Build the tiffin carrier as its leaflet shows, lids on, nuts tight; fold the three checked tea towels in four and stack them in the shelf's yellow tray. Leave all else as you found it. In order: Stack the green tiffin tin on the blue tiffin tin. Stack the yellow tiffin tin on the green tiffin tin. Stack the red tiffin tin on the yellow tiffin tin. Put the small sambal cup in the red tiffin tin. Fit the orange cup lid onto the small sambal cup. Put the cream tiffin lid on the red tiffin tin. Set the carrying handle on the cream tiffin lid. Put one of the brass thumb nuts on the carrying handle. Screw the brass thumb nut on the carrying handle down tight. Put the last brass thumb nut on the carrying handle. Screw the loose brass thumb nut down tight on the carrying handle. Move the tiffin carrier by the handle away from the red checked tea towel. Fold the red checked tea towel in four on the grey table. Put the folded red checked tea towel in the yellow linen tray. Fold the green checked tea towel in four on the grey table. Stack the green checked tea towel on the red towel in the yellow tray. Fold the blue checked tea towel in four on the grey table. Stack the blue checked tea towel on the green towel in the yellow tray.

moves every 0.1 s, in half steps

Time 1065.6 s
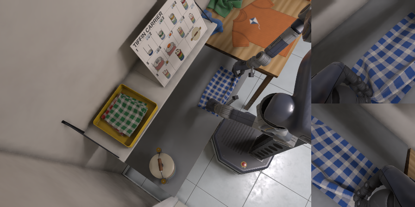C569 R587860425505599488411510544000t517541625i525546624m508552625r490543556l478542551e660758453 L546859370517599502566490426000t514460625i524449626m506448626r490457556l478459551e612780306

R499500498 L501502497
R500504500 L501506497
R498508501 L501510497501500502500
R498512501e507510488 L501512497
R500512500e509512485 L499512498503500501500
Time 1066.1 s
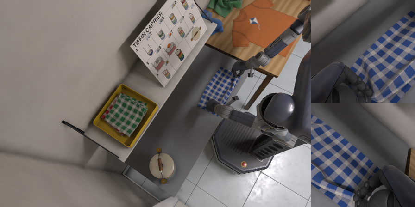C569 R586862426506599488411510544000t517541625i525546624m508552625r490543556l478542551e660759452 L546861370516599502566491426000t514460625i524449626m506448626r490457556l478459551e612780306

R500512500e505510489 L499514498503500501500
R498512501e500508493 L499514498502500503500
R498510501e502510492 L499512498
R500510500e505510489 L499510498503500501500
Re504506492 L501506497
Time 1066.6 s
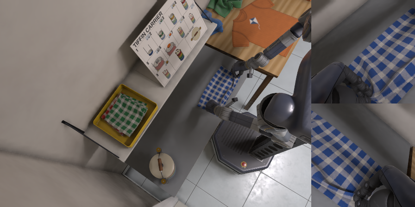C569 R586865426505599488411510544000t517541625i525546624m508553625r490543556l478542551e661762449 L545864370515599504566493426000t514460625i524449626m506448626r490457556l478459551e610781305

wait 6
L503502498
hold
L501500497
hold
hold
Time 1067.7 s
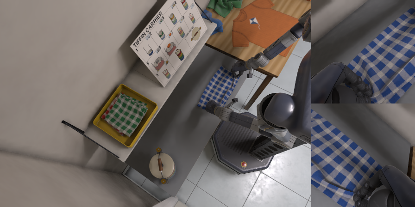C569 R586865426505599488411510544000t517541625i525546624m508553625r490543556l478542551e661762449 L545865370515599504566493425000t514460625i524449626m506448626r490457556l478459551e610781305

R499498498
R496500498t501520492i496493497m498491496r500500501l500499501 L498500501t503478491i497509496m499511494r500500501l500500501
R494500499t500511496i498498499m498495498r500497503l500500503 L497500502t502487495i498504498m500506496r500501504l501502502
R494500502t499496499i499511501m499506500r501497506l501498507e485496510 L495500503t501503499i500490501m500494499r500503506l501502504
R494500502t499498500i500508501m499502500r500499505l501498507e481494515 L495500503t501501499i499497499m501498499r500501505l501502507
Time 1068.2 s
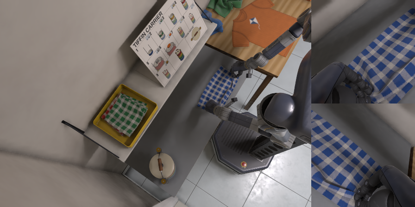C569 R585865427505599488411510544000t516540624i524551625m506554625r490540560l478540555e659762450 L545865371515599504566493426000t515460624i524444626m506446625r490460561l479461554e609781306

R494500502t499489500i500515500m500511500r500500504e483494511 L496500505t500511499i499488499m500489499
R495500503t499494500i500507500m500504500r500500502l501499503e487496509 L495498503t500505500i500498499m500496500r500500502l500500504
R497498507t499489500i500511500m500510500r500500502l500500501e489494509 L492498498t500511500i500490500m500490500r500500502
R499498510m500507500r500500502e492492510 L490498492l500500501
R505496516t500494500r500500502e498486511 L489496483m500494500r500500502l500500501
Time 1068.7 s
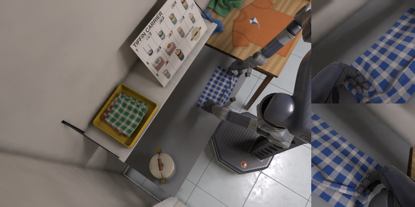C569 R584865429505599488411510544023t514528624i524566625m506566625r490540564l478539559e656760453 L542865371515599504566493426023t515472624i524434625m506434625r490459564l479461559e607782306

R512494521r500500502 L486494478
R515492523 L485492474
R514490522 L484490472r500500501
R514484522 L485480474
R514476522e501466523 L487470477
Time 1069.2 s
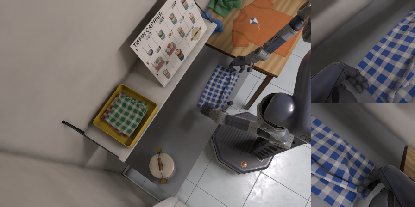C569 R588862436505599488411510544026t515526624i524567625m506567625r490540566l478539559e658755456 L538861364515599505566493425026t515473624i524433625m506433625r490459566l479461560e608782305

R513464520e497456531 L490460481
R509458513e499456527 L493456486
R507462507e503464519 L495462489
R507472503499502503500e503474512 L496472491
R503484501e502486506 L498484494
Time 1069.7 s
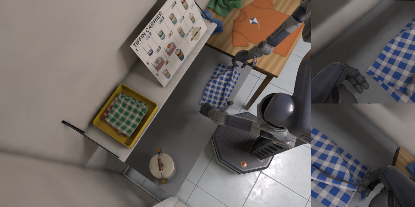C569 R590853439504599488411509544026t515526624i524567625m506568625r490540566l478539559e659745462 L536852361515599505566493425026t515473624i524433625m506433625r490459566l479461560e610780305

R502494499500500500500e499494503
Re498500501
hold
hold
hold
L512500504499496503500t500501500i500499500m500499500
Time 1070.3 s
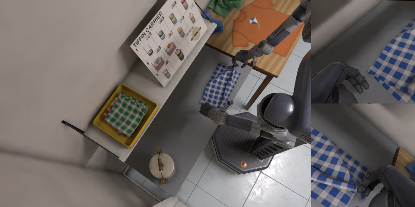C569 R590853439504599487411510544026t515526624i524567625m506568625r490540566l478539559e659744462 L536851361515599504566493425026t515473624i524433625m506433625r490459566l479461560e610781305

L522502512501492504500t500502500i500498500m500498500
L529504519502490506500
L532504520502490506500
L522502512
Le501498490
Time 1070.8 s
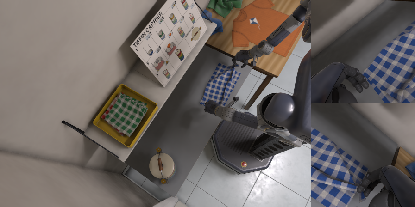C569 R590853439504599487411510544026t515526624i524567625m506568625r490540566l478539559e659744462 L542852366511599506572496431030t515475624i524431625m506431625r490459566l479461560e617777305

L502500499500498500500e490504478
L507502503499496503500t500501500i500499500m500499500e496500483
L522504512501492504500
L529502515501492504500
L517500511e503496491
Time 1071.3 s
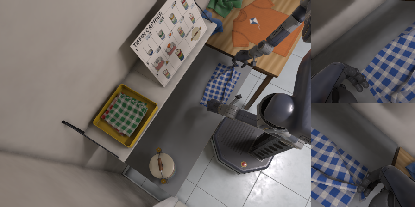C569 R590853439505599488411510544026t515526624i524567625m506568625r490540566l478539559e658744462 L546853368508599506575498434031t515476624i524430625m506430625r490459566l479461560e619775304

L504500502500498500500e481508467
Le476510463
Le478508467
Le476508468
L504498499t500501500i500499500m500499500e478506471
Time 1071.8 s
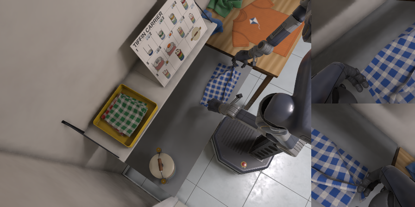C569 R590853439505599487411510544026t515526624i524567625m506568625r490540566l478539559e658744462 L546853369508599506576498435032t515476624i524430625m506430625r490459566l479461560e613777295

L516504506499496503500e499498491
L527510516501490504500
L531516518501488504500
L528518517499490503500
L524522515498492501500
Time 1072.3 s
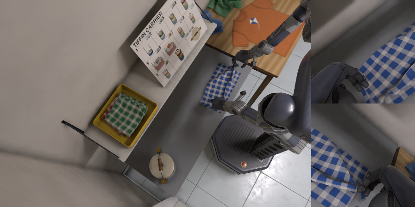C569 R590853439504599487411510544026t515526624i524567625m506568625r490540566l478539559e658744462 L552856373505600506581500441033t515477624i524429625m506429625r490459566l479461560e618775299

L519526511498494501500
L514528507501496502500
L507526503e500502514
L502522499e492506506
L501518497500500500500e493506504
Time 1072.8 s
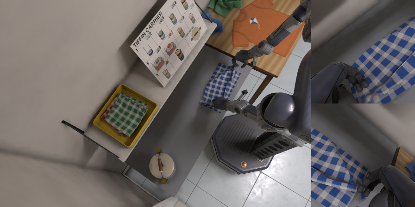C569 R590853439504599487411510544026t515526624i524567625m506568625r490540566l478539559e658744462 L555863375504600506582500443033t515477624i524429625m506429625r490459566l479461560e620774306

L501514497
L501510497
L501506497
hold
hold
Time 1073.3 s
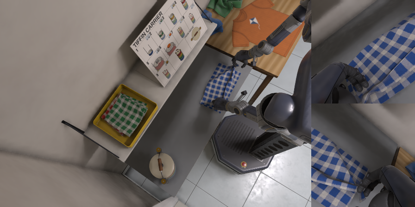C569 R590853439504599487411510544026t515526624i524567625m506568625r490540566l478539559e658744462 L555866375504600506583500444033t515477624i524429625m506429625r490459566l479461560e620775307

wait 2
Lt500497500i500504500m500503500
Lt500496500i500505500m500505500
Lt500496500i500505500
Lt500497500i500505500m500505500
Lt500497500i500505500m500505500
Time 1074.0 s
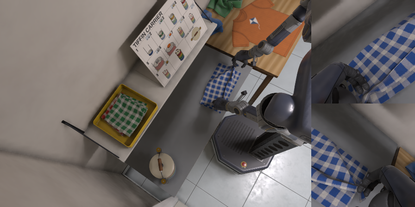C569 R590853439504599487411510544026t515526624i524567625m506568625r490540566l478539559e658744462 L555866375504600506583500444023t515472624i524435626m506435625r490459566l479461560e620775307

Lt500497500i500505500m500505500
Lt500497500i500506500m500505500
Lt500497500i500506500m500505500
Lt500496500i500506500m500505500
Lt500496500i500506500m500505500
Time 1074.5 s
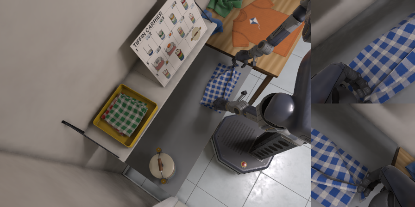C569 R590853439504599487411510544026t515526624i524567625m506568625r490540566l478539559e658744462 L555866375504600506583500444010t515468624i524444626m506443625r490459566l479461560e620775307

Lt500496500i500506500m500505500
Lt500496500i500506499m500505500
Lt500496500i500507499m500505500
Lt500496500m500505500
Lt500495500m500506500
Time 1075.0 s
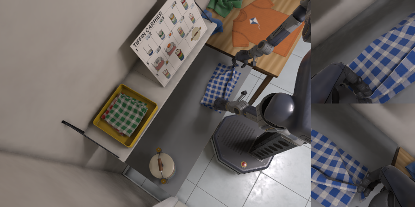C569 R590853439504599487411510544026t515526624i524567625m506568625r490540566l478539559e658744462 L555866375504600506583500444000t515464625i525451625m506449626r490459566l479461560e620775307

Lt500494500
Lt500493499
Lt500491497i498503499m499505497
Lt501486495i497506498m499508496r500500497l500500498
Lt502481493i496509496m499510494l501500497
Li497508497
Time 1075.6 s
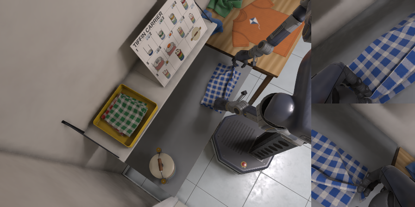C569 R590853439504599487411510544026t515526624i524567625m506568625r490540566l478539559e658744462 L555866375504600506583500444000t515464625i524452625m507451626r490459564l479461558e620775307

Lr500500497l501499497
hold
Lr500500497l500500498
Lr500500497l500500498
Ll500500498
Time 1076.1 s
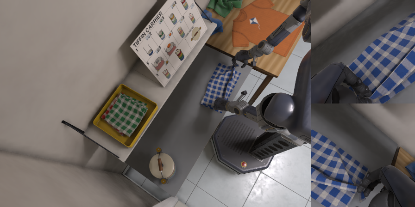C569 R590853439504599487411510544026t515526624i524567625m506568625r490540566l478539559e658744462 L555866375504600506583500444000t515464625i524452625m508451626r491460560l479460555e620775307

Lr500499497l500499498
Ll500499498
Lr499499498
Lr499499499l500499499
L501502497r499499499l500499499
Lr500499499
Lr500499499
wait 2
R500502493 L498494497
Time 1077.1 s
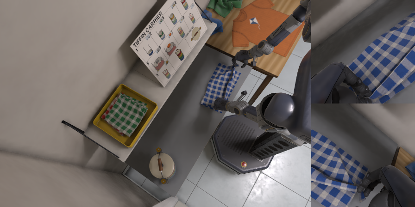C569 R590853439504599487411510544026t515526624i524567625m506568625r490540566l478539559e659744462 L555866375504600506583500444000t515464625i524452625m508451626r490457556l478458551e620775307

R500504486 L495486496
R501506483 L493482497
R501506480501500497500 L493482497
R502506482e500512493 L492484496
R501506483e511514488 L491486494499502498500
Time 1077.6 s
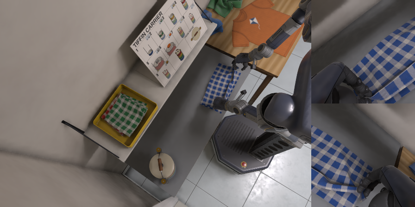C569 R590855435506599487411511544026t515526624i524567625m506568625r490540566l478539559e658747461 L554862374504600506582500443000t515463625i524452625m508451626r490457556l478458551e619775304

R502506484e513516487 L490488492499504498500
R503508483e513516487 L487490492501506497500
R503508483e513518484 L489494491499506496500
R503510486e513518484 L489496491498506497500
R502510484e512518482 L491496489498506497500i498508497
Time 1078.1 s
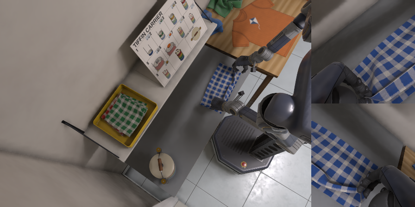C569 R591858431506599487411511544026t515526624i524567625m506567625r490540566l478539559e662752457 L551860373507600504579497439000t515463625i524452625m508451626r490457556l478458551e614778299

R503510486e512518482 L490494492501506497500
R504512488 L490496492501506497500
R502510489 L492496491499506498500
R501504490 L496496493499504498500
hold
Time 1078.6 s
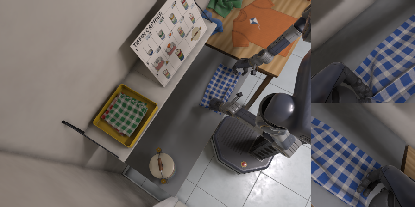C569 R591860429506599487411511544026t515526624i524567625m506567625r490540566l478539559e663756453 L549859371510599503576495435000t515463625i525452625m508451626r490457556l478458551e610779296

hold
hold
L499506498
L496512501499500498500
L494516499498500497500
L494516499498500497500
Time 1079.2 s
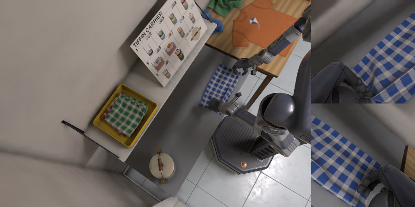C569 R591860429506599487411511544026t515526624i524567625m506567625r490540566l478539559e663756453 L548861371511599502576493435000t515463625i525452625m508451626r490457556l478458551e608780296

L496512498
L499508498499500498500i497507497
L502504496t501486496i498503499m498504497r500501502l500501501
L504500495t501492498i499498500m499499498r500502507l500501503
L504496492t500504499i501487501m499488499r500502506l501503506
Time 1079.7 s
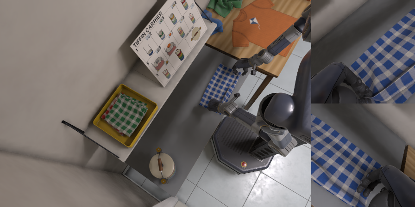C569 R591860429506599487411511544026t515526624i524567625m506567625r490540566l478539559e663756453 L548863371512599501576491436000t515463625i524451625m508450626r490459558l478459552e607781297

L506496491t500497499i500491501m499495499l501502507
L507498493t500507500i499486499m498488500r500500502
L506496494t500502500i499496499m499497500r500500502
L504492492t500511500i500491499m500490500r500500502
L502488489t500504500i500498500m500498500r500500502l500500501
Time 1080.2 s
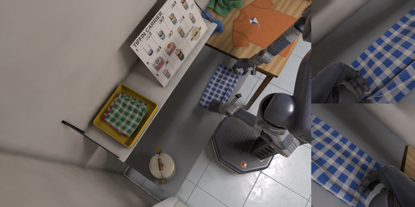C569 R591860429506599487411511544026t515526624i524567625m506567625r490540566l478539559e663756453 L549862370512599501576492435015t515467625i523438625m506438625r490460564l479461559e609780296

L498484487t500508500i500493500m500493500r500500502
L496480486t500503500i500497500m500497500
L491476487502502499500t500504500i500496500m500495500
L487474484503504501500t500503500
L485476484504506502500i500498500
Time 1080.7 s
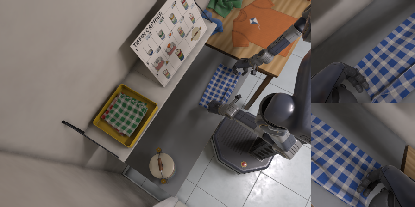C569 R591860429506599487411511544026t515526624i524567625m506567625r490540566l478539559e663756453 L547856366512599502575492434029t514475625i523431625m506431625r490460566l478461560e610779293

L483476482507510503500
L482476483508512504500
L482476483508512504500
L486480486507510503500
L488484489506508501500
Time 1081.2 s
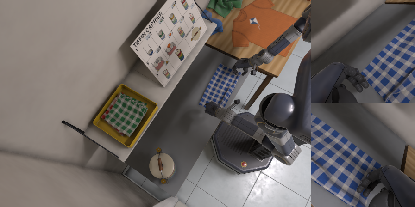C569 R591860429506599487411511544026t515526624i524567625m506567625r490540566l478539559e663756453 L542850363509599507568499427031t514476625i523430625m506430625r490460566l478461560e607778287

R500500500 L493492493
L498498497501502502500
hold
hold
R501494497499500506500i500501500 L498494504500502500500t501501500i500499500m500499500
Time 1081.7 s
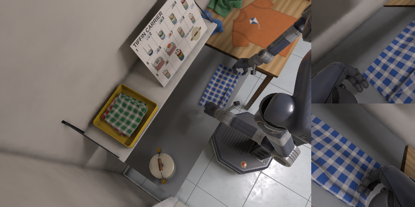C569 R591860429506599487411511544026t515526624i524567625m506567625r490540566l478539559e663756453 L541849362509599508566500425031t514476625i523430625m506430625r490460566l478461560e607778286

R501490497498502508500t500499500m500501500 L495488511503506501500t501502500
R501488494498502508500 L490482518504512499500i500499500m500499500
R499486496498502511500 L487478523504516499500t500502500i500498500m500498500
R499486496499502513500 L483474528506518501500
R499488496498502511500t500499500i500501500m500501500 L484474530506518501500m500498500
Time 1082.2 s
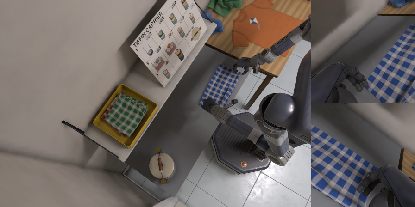C569 R590857428496599486411503546028t515526624i524568625m506568625r490540566l478539559e672756448 L538844368510599511557503418036t515478624i524428625m506428625r490460566l478461560e601781287

R499488496498502511500 L485472532506518501500t500501500
R501484497498502511500t500498500i500502500m500502500 L482472531506518501500t500502500i500499500m500499500
R498478497495502515500 L482472531506520501500m500499500
R497472495495504518500t500497500i500503500m500503500 L482472531504520499500t500502500i500498500m500498500
R494462494493504522500 L482472531504518499500m500499500
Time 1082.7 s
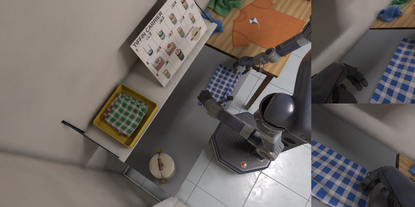C569 R589852428483597483413493548032t515524624i524570625m507571625r490540566l478539559e682758437 L533837377512598513541507409039t515480624i524427625m506426625r490460566l478461560e592785294

R492452496491504523500t500496500i500504500m500503500 L484472530506518501500t500502500i500498500m500498500
R492450496491504523500 L484472530506518501500t500501500m500499500
R491452494491504523500t501496500i500503500m500503500 L484472530506518501500t500502500i500499500m500499500
R491454494491504523500 L483474528506518501500t500501500i500499500m500499500
R494460494492504520500t500497500i500502500m500502500 L485478524504516499500
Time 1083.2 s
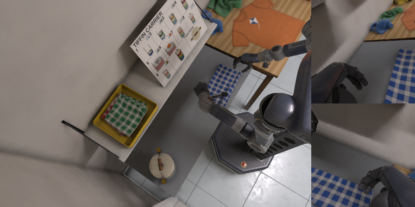C569 R586840426464590477417480552040t515519624i524575626m507574625r490540566l478539559e693759415 L529830386513598516526512404043t515482624i524425625m506425625r490460566l478461560e584788303

R495470496493502514500 L489482519504512499500
R496480498497502509500t500499500m500501500 L492486513503508501500
R499490498
R501496497498500501500
hold
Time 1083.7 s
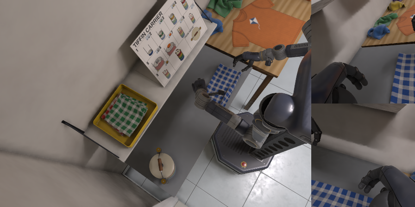C569 R585834426455585474420474554044t515517624i524576626m507576625r490540566l478539559e694760407 L527827390515597517518514403044t515482624i524424625m506424625r490460566l478461560e581789308

hold
R502500499 L502498499
hold
R502500499
hold
R502500499
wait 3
R499500496
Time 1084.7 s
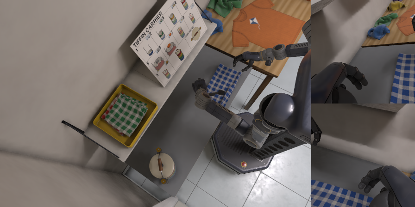C569 R585834426455585474420474555044t515517624i524576626m507576625r490540566l478539559e694760407 L527827390514597517518514403044t515482624i524424625m506424625r490460566l478461560e581789307

R499498491500498500500
R497496488498496501500
R495494482497496502500
R491492475497494502500e498504494
R489490469495492503500e496506491
